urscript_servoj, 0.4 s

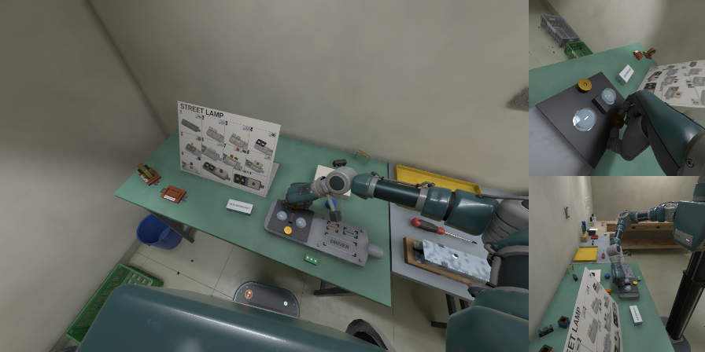R joints 73 47 -106 105 99 -36 -51, 426 -42 895, 5 2 -100, -10 99 1, 10, tips 18 30 107, 17 64 109, 7 45 69, -10 42 62, -21 41 56. Torso joints 800. Base. Camera 125 11 1510, 56 12 -82, 20 -98 0
servoj([1.2756, 0.8159, -1.8426, 1.8368, 1.7226, -0.6285, -0.8953])
rq_move(229)
set_thumb([0.018, 0.030, 0.107])
set_index([0.017, 0.064, 0.109])
set_middle([0.007, 0.045, 0.069])
set_ring([-0.010, 0.042, 0.062])
set_little([-0.021, 0.041, 0.056])
set_torso([0.800])
set_base([0.000, 0.000, 0.0000])

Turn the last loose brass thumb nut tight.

servoj([1.2737, 0.8179, -1.8426, 1.8383, 1.7234, -0.6264, -0.8968])
rq_move(219)
set_thumb([0.006, 0.028, 0.107])
set_index([0.027, 0.065, 0.108])
set_middle([0.007, 0.045, 0.068])
set_base([0.000, 0.000, -0.0004])
